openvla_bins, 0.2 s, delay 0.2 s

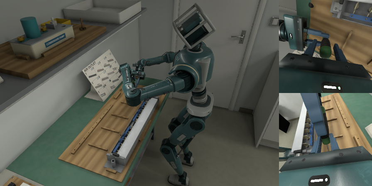R -43 -57 1573, -31 88 -36, -93 -19 32, 26. L -53 -73 1535, 21 44 87, -30 88 -37, 56. Base. Camera 1828, -3 -82 -58

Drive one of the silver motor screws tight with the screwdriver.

128 128 128 128 128 128 1 128 128 128 128 128 128 6 128 128 128
